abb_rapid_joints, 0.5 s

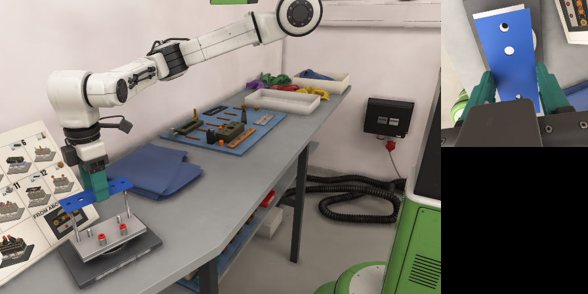R joints -24 71 -87 91 71 -93 42, 594 518 1016, 0 0 -100, 95 -31 0, 55. Torso joints 551. Base. Camera 36 898 1397, 47 -77 -42, -86 -51 -3
MoveAbsJ [-23.9,71.3,-87.2,91.1,71.5,-93.0,42.2], vmax, fine, tool0;
g_MoveTo 55.1;
Set_torso [550.9];
Set_base [0.0,0.0,0.0];

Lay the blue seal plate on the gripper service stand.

MoveAbsJ [-24.0,70.8,-88.0,90.7,70.5,-92.3,42.2], vmax, fine, tool0;
g_MoveTo 45.6;
Set_base [0.1,-0.1,0.0];
